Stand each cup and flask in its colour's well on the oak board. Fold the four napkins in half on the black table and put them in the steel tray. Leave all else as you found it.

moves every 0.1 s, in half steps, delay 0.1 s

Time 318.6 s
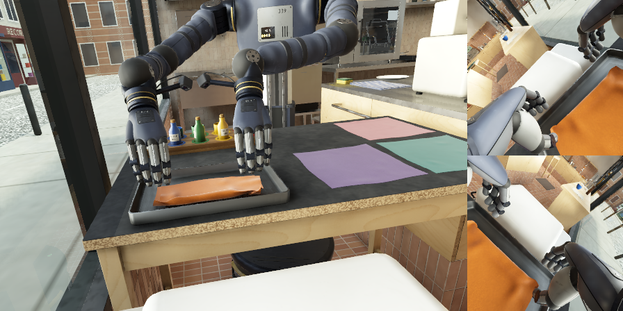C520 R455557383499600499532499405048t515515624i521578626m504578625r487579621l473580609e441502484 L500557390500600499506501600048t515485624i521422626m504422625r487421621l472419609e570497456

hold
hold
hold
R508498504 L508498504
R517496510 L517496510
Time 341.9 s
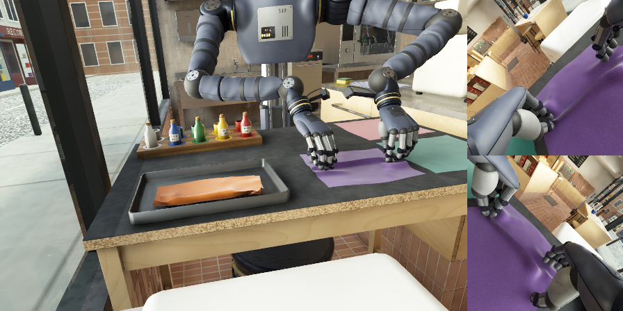C520 R550574424502599488535488407061t515508624i521584626m504584626r487585622l472587609e467524488 L597574425501600494502505600000t515464625i521450626m504450626r488453622l473451609e661493488

R498504504 L500498500
R496504505 L500496500
R496504508t499497501 L499494498
R494504512 L499492498
R493504515 L500492500
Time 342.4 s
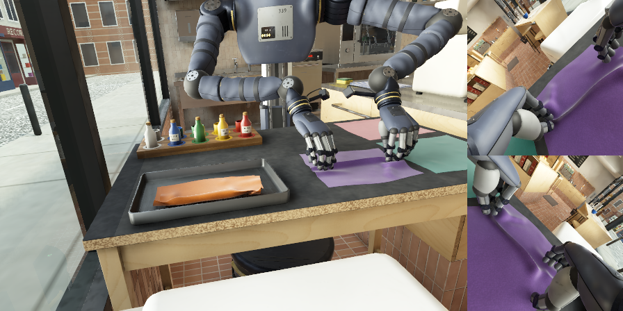C520 R550574425502599488535488407059t515510624i521584626m504584626r487585622l472587609e466525489 L597574424501600495502505600000t515463625i521449626m504451626r488453622l473451609e661493488

R492504516 L500492500
R492504516 L500490500
R493504515t500493500 L498490501
R494504512 L498492501
R494504512 L500492500
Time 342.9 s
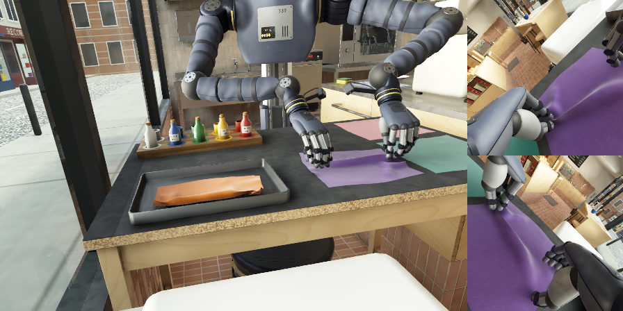C520 R548574429502599488535488407059t515510625i521584626m504584626r487585622l472587609e464526490 L596571425501600494502506600000t515463625i521449626m504451626r488453622l473451609e662492489

R494506509
R496506508t499493499 L500496500
hold
L500498500
Rt499492500
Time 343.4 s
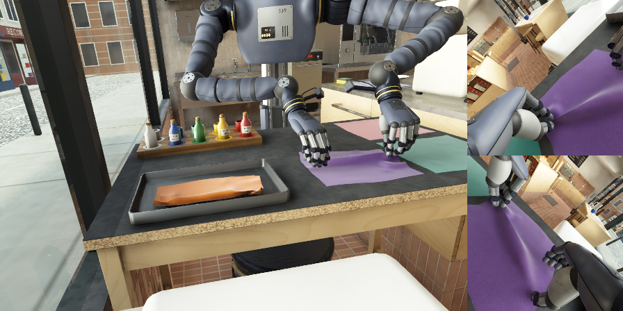C520 R547574430502599488535488407059t515510624i521584626m504584626r487585622l472587609e463526491 L597570424501600495502505600000t515463625i521449626m504451626r488453622l473451609e662492489

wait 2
R498498501
R500494500t499492500
R504492495t499496500
R507492490500500500500t500504500
R511496487503500500500t501506500
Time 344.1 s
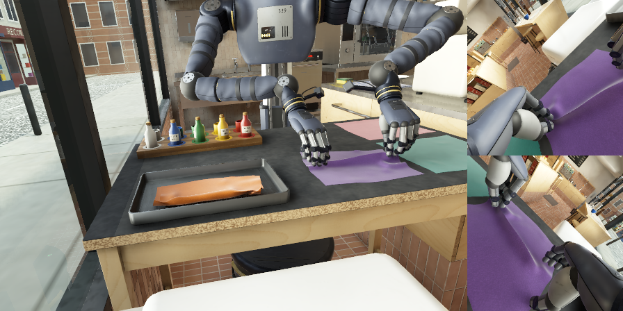C520 R548573429502599489535489407066t514503624i521584626m504584626r487585622l472587609e464525490 L597570424501600494502505600000t515463625i521449626m504451626r488453622l473451609e662492489

R512502486
R506506491
R500508497
R500508500t500501500e499498498
R500506500
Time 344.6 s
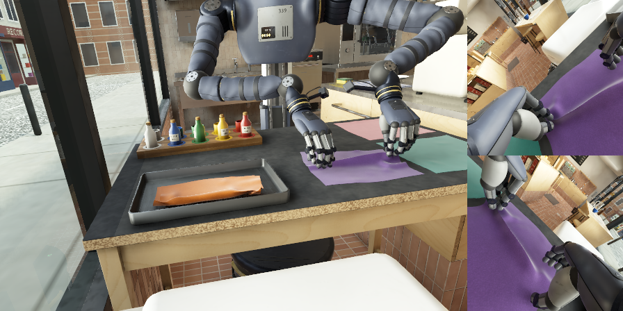C520 R549574427502599490535490407061t515508624i521584626m504584626r487585622l472587609e466525489 L597570424501600494502505600000t515463625i521449626m504451626r488453622l473451609e662492489

R500504497
R501504494
R502504489
R502506486500500500500t501503500
R501506484
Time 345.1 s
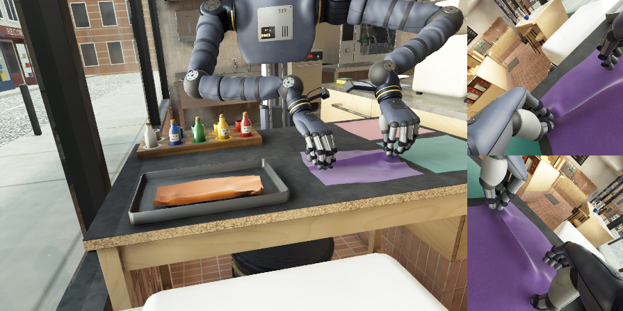C520 R550574426502600490535490407064t515505624i521584626m504584626r487585622l472587609e467524488 L597570425501600494502506600000t515463625i521449626m504451626r488453622l473451609e662492489

R501504482500500500500t501508501
R502504479t501509501
R503504480500500500500t500510501
R501506482t500510500
R501506482t500510500
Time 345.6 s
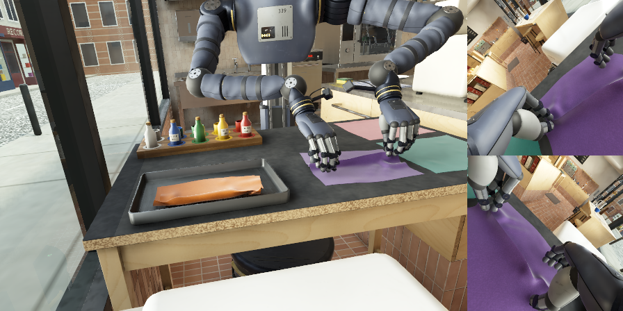C520 R551574422502600492536492407063t515506625i521584626m504584626r487585622l472587609e470523486 L597570425501600494502506600000t515463625i521449626m504451626r488453622l473451609e662492489

R501506482500502500500
R501506482t500509500
R500506480t500509499
R500506480t500510499
R501504482500500500500
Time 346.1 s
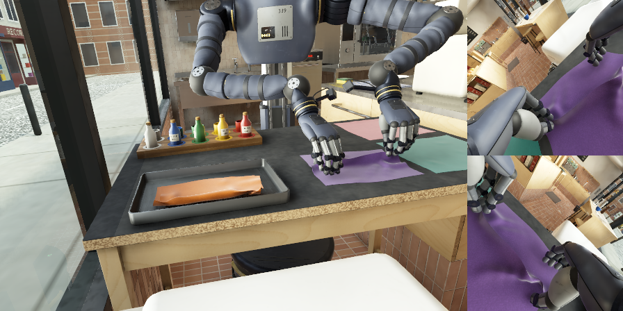C520 R552574418501600493535493407060t515509624i521584626m504584626r487585622l472587609e473521484 L597570425501600494502506600000t515463625i521449626m504451626r488453622l473451609e662492489

R501504482
R503504483t500505500
R501504487t500503500
Rt500502500
hold
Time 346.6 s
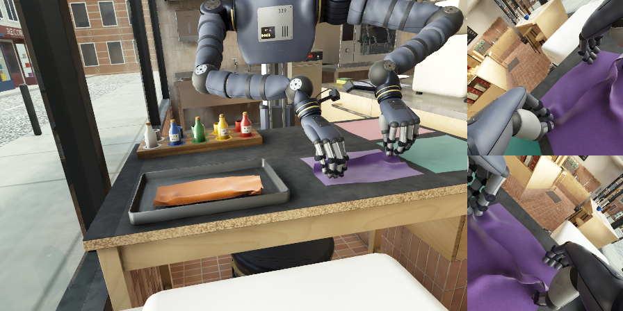C520 R552574414501600494535493407056t515513624i521584626m504584626r487585622l472587609e475520483 L597570425501600494502506600000t515463625i521449626m504451626r488453622l473451609e662492489

Rt499501500
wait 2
Rt499501501
Rt499500501
hold
Rt499499500
hold
R497506500
Rt499498500
hold
Rt499500500m500499500r500496500l500496500
R497502502t500504500i500498500m500498500r500494500l500494500
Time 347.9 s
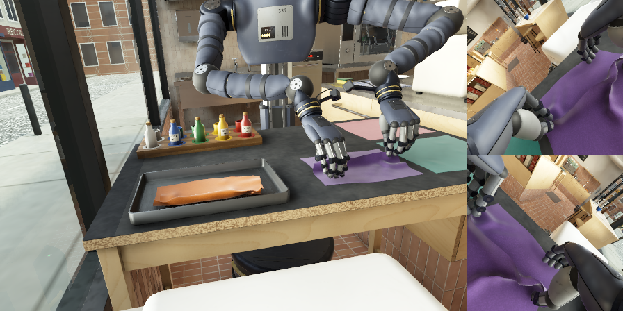C520 R553574414502600493535493407058t515511625i521584626m504584626r487584622l472585609e475520483 L597570425501600494502506600000t515463625i521449626m504451626r488453622l473451609e662492489

R498500504t500503500i500496500m500495500r500496500l500497500
R498498504500500500500t500499500i500500499m500499500r500498500l500499500
R496498505t500504500i500498500m500498500r500497500l500497500
R498498507i500496500m500496500r500498500l500498500
R499500506t500503499i500497500m500498499r500497500l500497500
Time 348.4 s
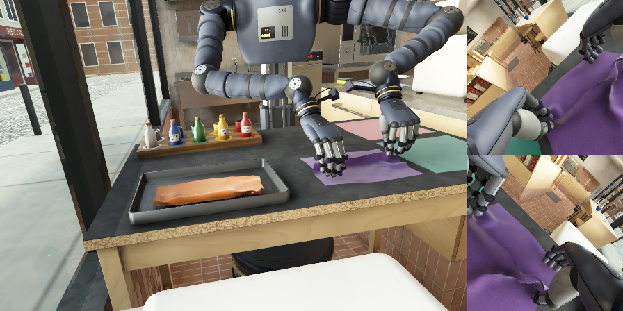C520 R552574415501600493535493407050t516515625i521580625m504580626r487578622l472580609e474521483 L597570424501600495502505600000t515463625i521449626m504451626r488453622l473451609e662492489

R498500504m500499500r500499500l500499500
R498500504t499504500i500495500m500495500r500496500l500495500
R498500507m500495500r500496500l500496500
Rt500504500i500495500m500495500r500495500l500495500
R499500506t500504500i500495500m500495500
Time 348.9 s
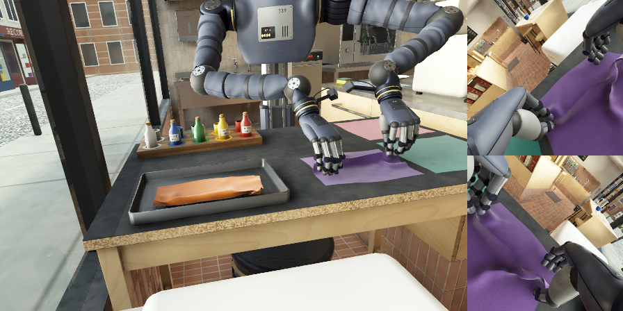C520 R551574416501600493535493407039t515520624i521574625m504574625r487573622l472574609e473521484 L597570424501600494502505600000t515463625i521449626m504451626r488453622l473451609e662492489

R499500506503500500500i500499500m500499500r500496500l500496500
R496502505t499500500i500499500m500499500r500499500l500499500
R498500504t500505500i500495500m500495500r500495500l500495500e493496498
R498500504i500495500m500495500l500496500
R498498504t500505500i500495500m500495500r500495500l500495500
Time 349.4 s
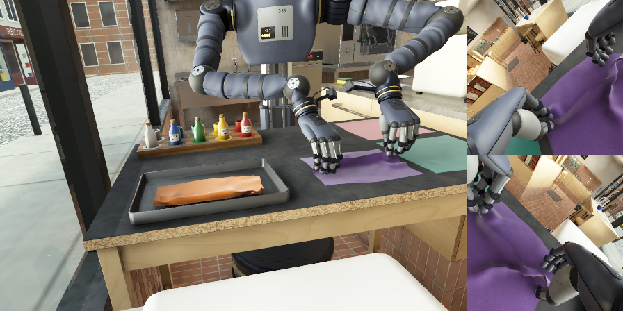C520 R551574417501600494535494407027t515525625i521568625m504568625r487567622l472568609e472521484 L597570424501600495502505600000t515463625i521449626m504451626r488453622l473451609e662492489

R498500507t500505500i500495500m500495500r500497500
R498500507t500505500i500495500m500495500r500495500l500496500
R496500505t500505500i500495500m500495500
R498502504t500505500i500495500m500495500r500495500l501494500
R499502506t500505500i500495500m500495500r500495500l501494500
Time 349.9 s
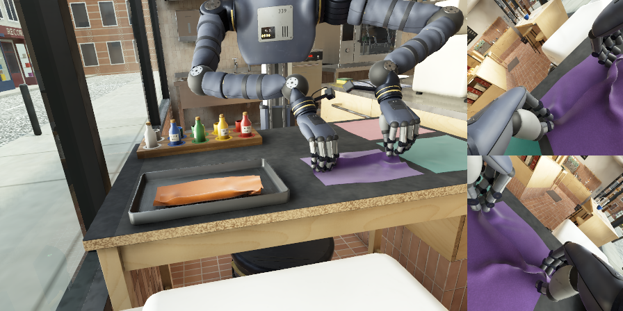C520 R550574419501600495535494406013t515532625i521561625m504560625r487560622l472562609e471521484 L597570424501600494502505600000t515463625i521449626m504451626r488453622l473451609e662492489

R499500506t500505500i500495500m500495500r500495500l500494500
R498498504t500505500i500495500m500495500r500494500l500494500
Rt500505500i500494500m500494500r500494500l500494500
R500500500t500505500i500494500m500494500r500494500l500494500
Rt500505500i500494499m500494500r500494500l500495500
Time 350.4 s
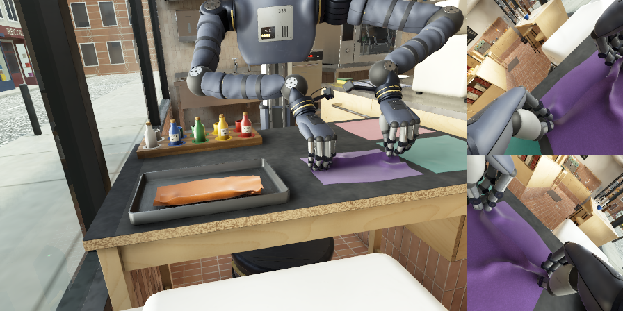C520 R550574420501600495535494406000t515538625i521554626m504552626r487551622l472552610e470522485 L597570424501600494502505600000t515463625i521449626m504451626r488453622l473451609e662492489

Rt500508499i500493498m500494499
Rt500506498i500495498m500497498
Rt501511496i499493497m501496497
Rt501516495i499490497m501495497
hold
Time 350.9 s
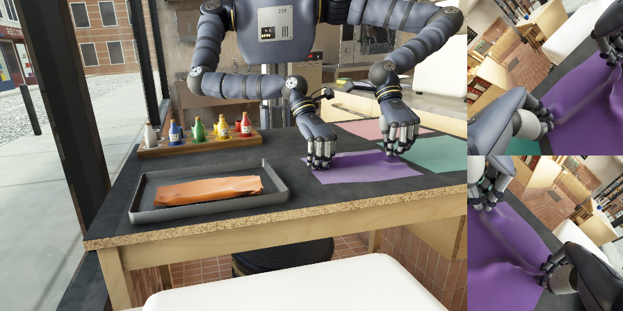C520 R550574420501600495535494407000t515538625i521552626m504551626r487547622l472549610e470522485 L597570424501600495502505600000t515463625i521449626m504451626r488453622l473451609e662492489

hold
hold
R498494501 L500494500
R498488501 L498488501
R498480501 L500482503
R498476501501500502500 L500478503
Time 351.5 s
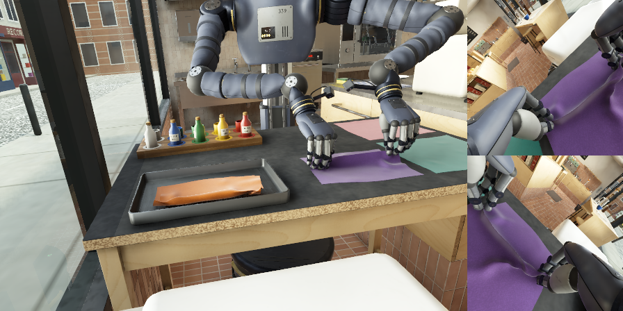C520 R550572420501600495535494407000t515538626i522552626m504551626r487547622l472549610e470521484 L596568425501600495502505600000t515463625i521449626m504451626r488453622l473451609e662491489

R498476501 L498476501
R498476501t501515495 L498474501499502498500
R498474501 L500474503
R497472502 L498476504500500500500
R495472504500498500500 L496474505
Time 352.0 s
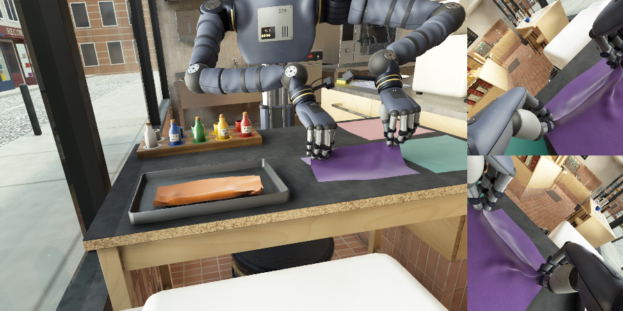C520 R550565420501600495535495407000t515538626i522552626m504551626r487547622l472549610e468519483 L596562425501600494503506600000t515463625i521449626m504451626r488453622l473451609e664488490

R495472504 L495472506
R495472504e489484491 L495472506500498500500
R495470506 L495472506
R492470506 L493472508
R492472506502498499500 L493472510
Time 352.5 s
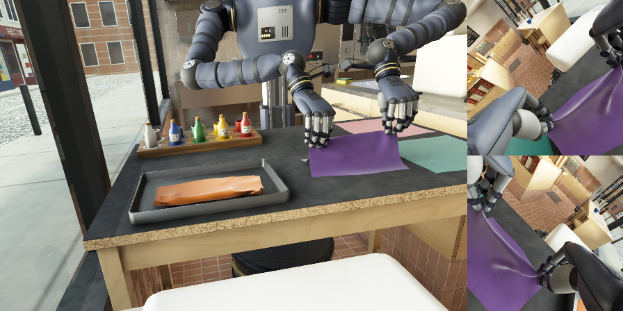C520 R548557421501600495536495407000t515538626i522552626m504551626r487547622l472549610e465515481 L595554427501600494502506600000t515463625i522449626m504451626r488453622l473451609e665486491

R491472509 L492474513
R491472511 L491476511500498500500
R491474511 L489476513
R489476513 L489478515
R487478517 L489480518
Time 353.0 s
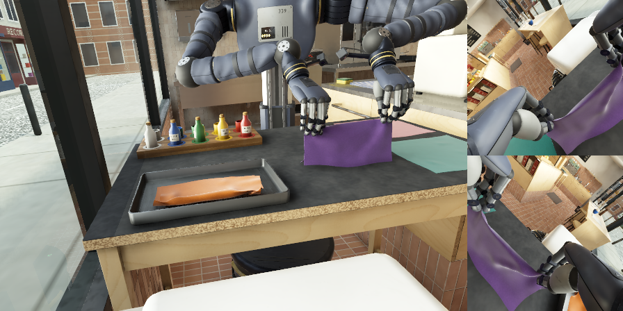C520 R546550424501600495537495407000t515538626i522552626m504551626r487547622l472549610e462513481 L592547430501600494501506600000t515463625i522449626m504451626r488453622l473451609e665485491

R487480519501498502500 L487480519e498490494
R487482519 L486482518
R486482518 L487484517
R489484515500500500500 L489488515
R489488513 L491488514
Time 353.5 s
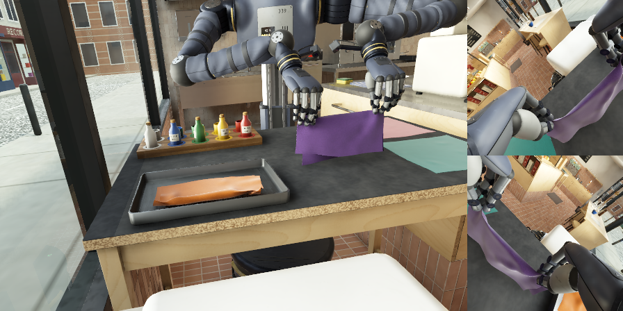C520 R542545429501600496538496407000t515538626i522552626m504551626r487547622l472549610e457512482 L589542435501600494501506600000t515463625i522449626m504451626r488453622l473451609e665483490

R493490510 L493490510
R496494508 L495494506
R498496504 L498498504
hold
hold
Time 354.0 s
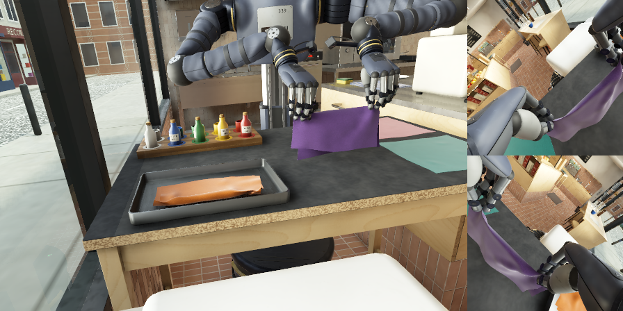C520 R541543431501600496538496407000t515538626i522552626m504551626r487547622l472549610e456512482 L588540437501600494501506600000t515463625i522449626m504451626r488453622l473451609e664483489

hold
hold
hold
hold
hold
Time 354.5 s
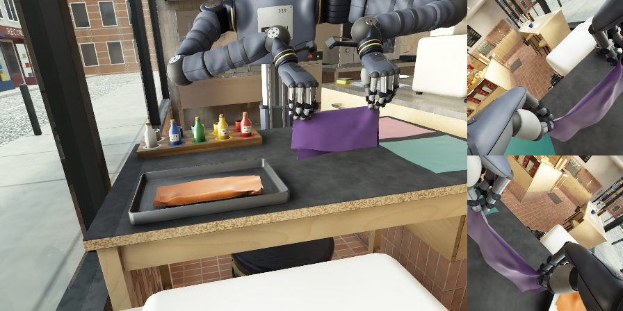C520 R541543431501600496538496407000t515538626i522552626m504551626r487547622l472549610e456512482 L588540437501600494501506600000t515463625i522449626m504451626r488453622l473451609e664483489

hold
hold
hold
hold
hold
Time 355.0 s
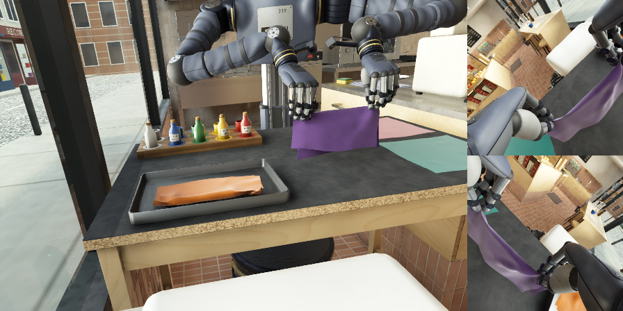C520 R541543431501600496538496407000t515538626i522552626m504551626r487547622l472549610e456512482 L588540437501600494501506600000t515463625i522449626m504451626r488453622l473451609e664483489

hold
R499504496 L499504496
R500510493 L501510492
R502516489499500498500 L503514488500498500500
R502516486497500500500 L502516486
R501518484 L503518483
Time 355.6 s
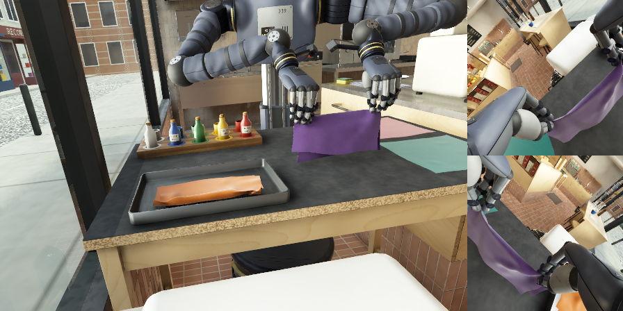C520 R541546429501600495537495407000t515538626i522552626m504551626r487547622l472549610e457513482 L588543435501600494500506600000t515463625i522449626m504451626r488453622l473451609e664484489

R503518483 L504520482
R503520483 L501520482
R501520482 L501520482
R502520479 L502522479
R502520479 L502522479
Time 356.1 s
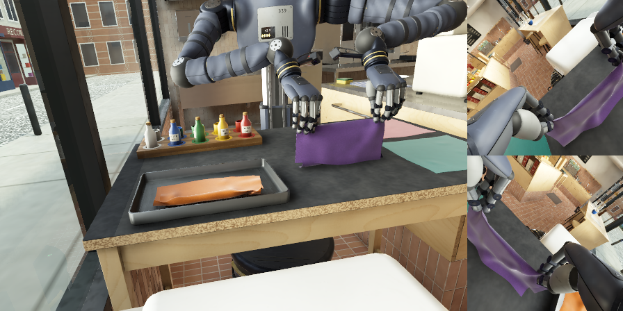C520 R542551423501600495537495407000t515538626i522552626m504551626r487547622l472549610e459514482 L589549429501600494500506600000t515463625i522449626m504451626r488453622l473451609e662487487

R503520480e506498495 L503522480
R503518480 L503520480
R502518479 L503520480
R502520479 L503522480
R503520480 L505522479
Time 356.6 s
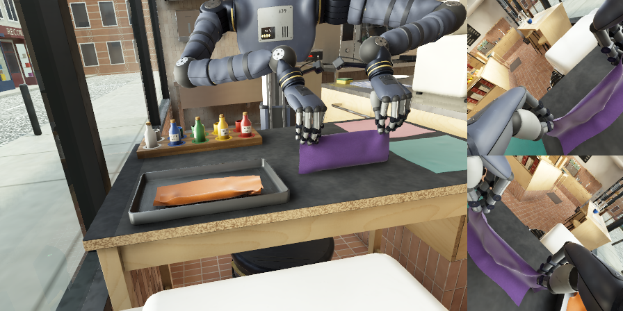C520 R543557417501600495538495407000t515538626i522552626m504551626r487547622l472549610e462514481 L590555424501600494500506600000t515463625i522449626m504451626r488453622l473451609e661489485

R503520480 L502520479
R502520479 L502520479
R502520479 L503522480
R503518480 L503522480
R503518480 L502520479
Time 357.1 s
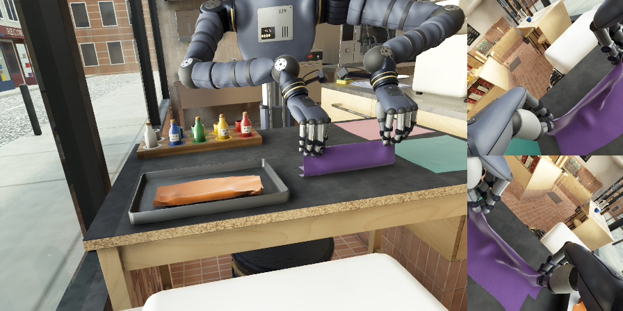C520 R544562412501600495538495407000t515538626i522552626m504551626r487547622l472549610e466515481 L591561418501600494500506600000t515463625i522449626m504451626r488453622l473451609e658492483

R502520479 L503520478
R502520479 L503520480e490502490
R503520480 L503520480
R501520482 L502520479
R501520482 L501522482
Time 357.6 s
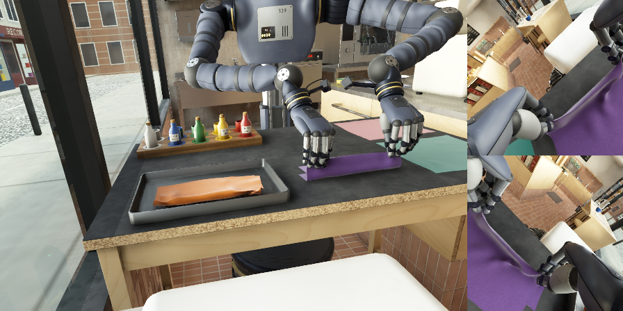C520 R544568406501600495538495407000t515538626i522552626m504551626r487547622l472549610e470515480 L591567412501600494500506600000t515463625i522449626m504451626r488453622l473451609e656494481

R501516482 L501518482
R503514483 L504516485
R502510486 L503512488
R501508487 L502510489
R501506487 L502508489
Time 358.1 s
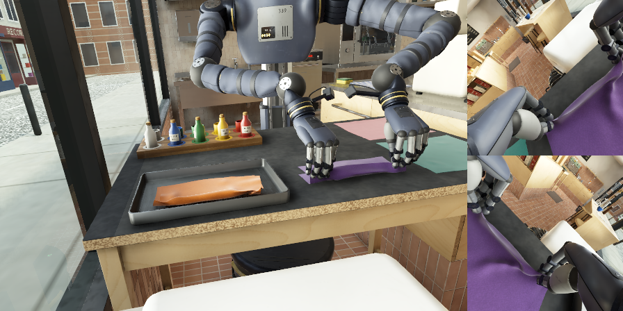C520 R545572402501600495538495407000t515538626i522552626m504551626r487547622l472549610e475515479 L592571408501600494500506600000t515463625i522449626m504451626r488453622l473451609e653496479

R502506489 L502508489
R501506492 L501508492
R501504494
hold
hold
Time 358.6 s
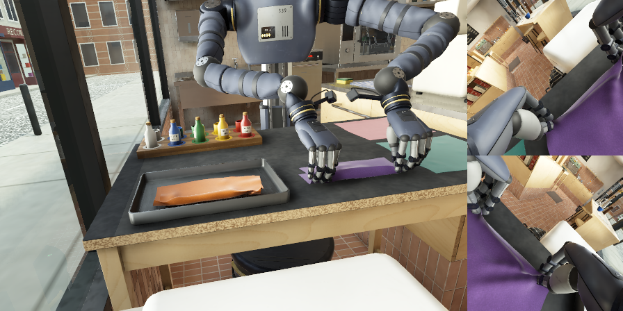C520 R545573399501600495538495407000t515538626i522552626m504551626r487547622l472549610e477515479 L593573406501600494500506600000t515463625i522449626m504450626r488453622l473451609e652496479

hold
R499500498t501514495i498492497m500495498r500501500
R500502493t500509497i499496498m500498498r500503500l500503500
R501502492t500498499i499508501m500507499r500508500l500510500
R502502493t500501499i500502499m501503499l500506500
R502502493t500491499i499511499m501511499r500514500l500510500
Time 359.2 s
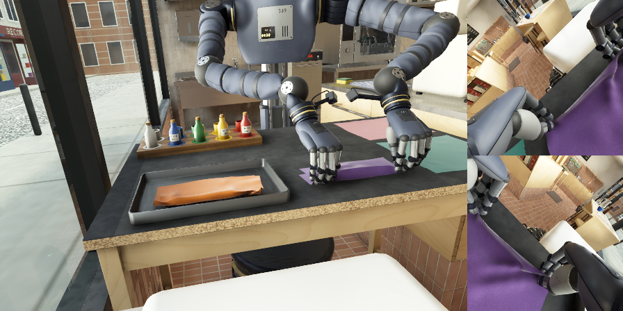C520 R546573398501600495538495407002t515538625i521556626m504555625r487554622l472556610e478514478 L592573406501600494500506600000t515463625i522449626m504450626r488453622l473451609e652496479

R504502495t500497500i500502499m500503500r500505500l500504500
R502502496t500490500i500509500m500510500r500509500l500509500e502492493
R502502496t500496500i500503500m500504500r500503500l500505500e501488492
R502504493t500492500i500508500m500508500r500508500l501508500e504488492
R502502493t500497500i500502500m500502500r500503500l500504500e505488494
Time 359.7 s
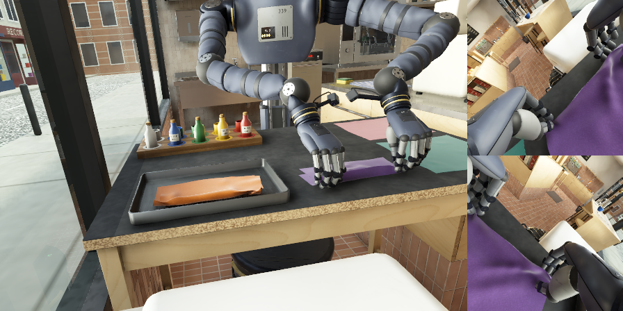C520 R546574396501600494538495407022t515529625i521565625m504565625r487565622l472567610e480512477 L592573406501600494500506600000t515463625i522449626m504450626r488453622l473451609e653497479

R502502496t500493500i500506500m500506500r500507500l500507500e504490495
R502502496t500494500e504490495
R501502494t500494500e502488493
R500502493t500495500e505488494
R500502490
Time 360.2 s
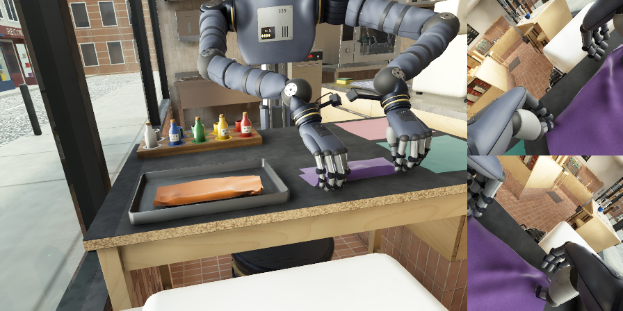C520 R547574395501600495538495407034t515522624i521571625m504571625r487572622l472573610e481509475 L593573406501600494500506600000t515463625i522449626m504450626r488453622l473451609e653496479

R501502487
R499502486
R501502484t500502500
R501502484
R503502483t500504500
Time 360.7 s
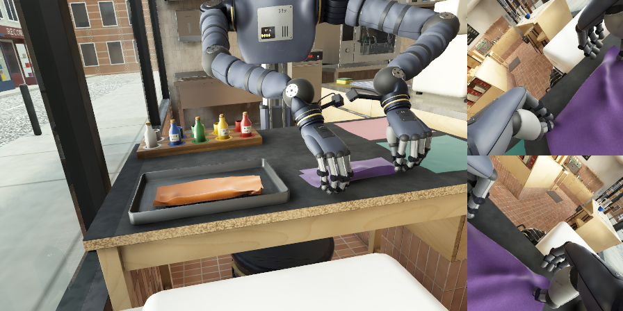C520 R547574391501600495538495407038t515519624i521571625m504571625r487572622l472574610e486507474 L592573406501600494500506600000t515463625i522449626m504450626r488453622l473451609e653496479

R501502484
R501502484t500504500
R501502487t499504500
R500502490
Rt499504499
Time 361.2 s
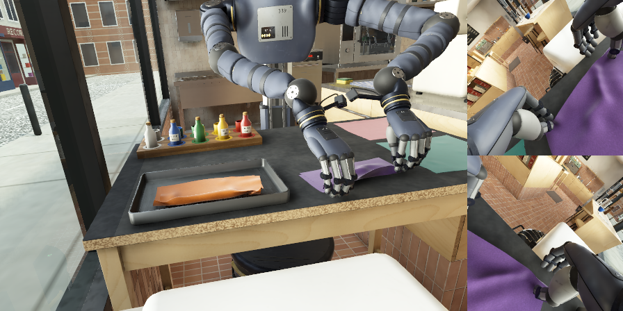C520 R548574388501600495538495407034t515522625i521571625m504571625r487572622l472574610e491506474 L592573406501600494500506600000t515463625i522449626m504450626r488453622l473451609e653496479

R500504497
hold
Rt500501500
hold
hold
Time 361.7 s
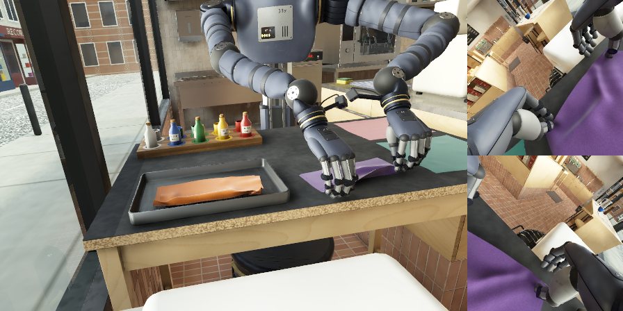C520 R548574387501600495538495407032t514524624i521571625m504571625r487572622l472574610e491506474 L592573406501600494500506600000t515463625i522449626m504450626r488453622l473451609e653496479

R499502498t501500500 L500502497t501490497i499505498m500501499r500497500l499497500
L502502496t500495498i499500499m500497499r500494500l499494500
L502502496t500503499i500489501m500490499r500490500l499488500
Rt500499501 L501504494t500500499i500496499m500495499r500493500l500495500
L500504493t500508500i500490499m500490500r500489500l500490500
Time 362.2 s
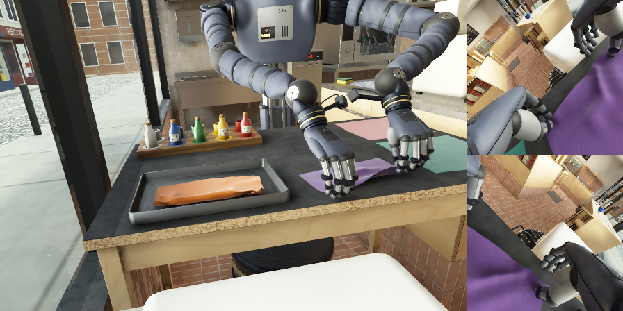C520 R548574387501600495538495407033t515523624i521571625m504571625r487572622l472574610e491506474 L593573405501600494500506600005t515463624i521442626m504443625r488445622l472442609e652497478

R500502500 L500504493t500504500i500497499m500496500r500494500l501495500
L499504491t500509500i500492500m500492500r500491500l500491500
L499504491t500504500i500496500m500496500r500496500l500495500
L500502490t500507500i500493500m500494500r500493500l500493500
Rt500499500 L502500489t500504500i500496500r500496500
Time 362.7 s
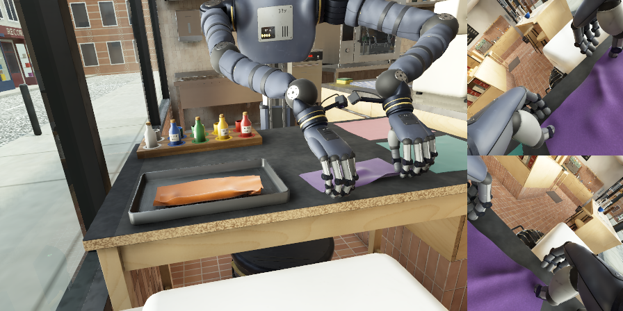C520 R548574387501600495538495407033t515523625i521571625m504571625r487572622l472574610e491506474 L593574403501600494500506600023t515472624i521434625m504434625r488434622l472432609e651497477

L503500488t500506500i500495500m500495500r500494500l500494500
Rt501498500 L502500486
L502500489r500498500
Rt501497500i500501500m500501500r500501500l500501500 L500500493t500502500i500498500m500498500r500499500l500499500
R500498497 L498496494r500499500
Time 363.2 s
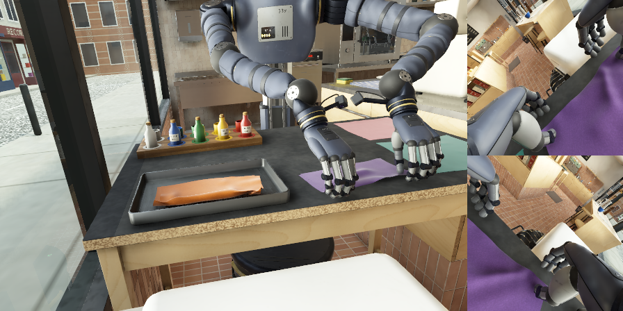C520 R548574387501600495538495407034t515523624i521571625m504572625r487572622l472574610e491506474 L593574400501600494500506600034t514478624i521429625m504429625r488428622l472426609e650497476

R500494497t500497500 L499492496503500500500
R502488499 L499488498
R500482500t499500500 L500484503
R498480504t500501500 L499480506
R498480507 L500480507
